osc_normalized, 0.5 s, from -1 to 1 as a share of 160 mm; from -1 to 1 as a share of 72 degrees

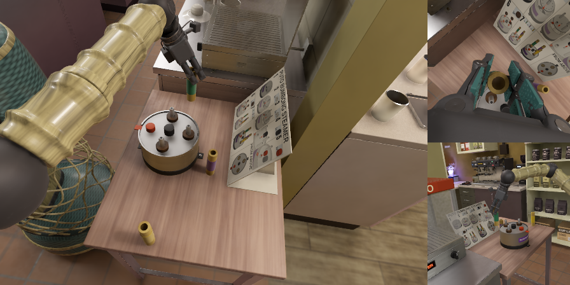R 689 60 280, 41 19 -89, 41 -91 0, 30. Camera 710 -580 756, 7 61 -79, 100 1 10

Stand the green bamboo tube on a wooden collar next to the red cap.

[-0.363, -0.253, 0.045, -0.002, 0.000, -0.010, 0.64]
